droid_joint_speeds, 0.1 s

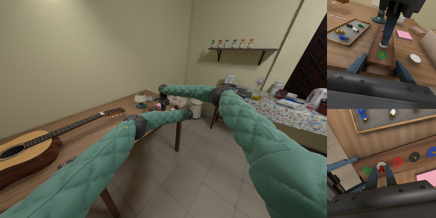R joints 92 27 -106 57 -80 78 89, 1030 -257 44, 0 0 -100, 87 49 0, 21. L joints 82 -22 -113 41 36 -88 -70, 971 -296 17, 75 51 -42, 56 -83 0, 80. Torso joints 557. Camera 154 -29 581, 84 -22 -50, -25 -97 0

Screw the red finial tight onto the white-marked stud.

[-0.04, 0.01, 0.11, -0.01, -0.08, 0.05, -2.03, 0.80, 0.00, 0.00, 0.00, 0.00, 0.00, 0.00, 0.00, 0.33, -0.004]
